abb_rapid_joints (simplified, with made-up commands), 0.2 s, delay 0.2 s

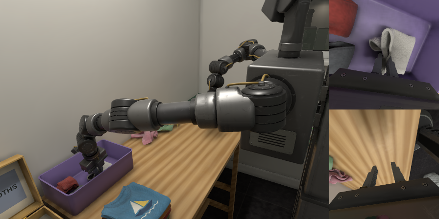R joints 103 57 -119 125 -53 4 66, 414 -276 152, 0 34 -94, -100 1 1, 39. L joints 83 19 -124 37 -45 32 -55, 705 297 39, 13 -24 -96, 0 -97 25, 13. Torso joints 756. Base. Camera -9 794 662, 52 -77 -37, -83 -55 -4
T_ROB_R: MoveAbsJ [102.8,56.7,-118.7,125.3,-53.3,3.9,66.5], v10, fine, tool0;
T_ROB_R: g_MoveTo 39.1;
T_ROB_L: MoveAbsJ [83.0,18.6,-124.0,37.4,-45.4,31.8,-54.9], v10, fine, tool0;
T_ROB_L: g_MoveTo 12.7;
Set_torso [756.1];
Set_base [0.0,0.0,0.0];

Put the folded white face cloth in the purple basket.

T_ROB_L: MoveAbsJ [82.9,18.6,-124.8,36.3,-45.3,32.6,-55.3], v30, fine, tool0;
T_ROB_L: g_MoveTo 39.8;
Set_base [-0.1,0.0,0.0];
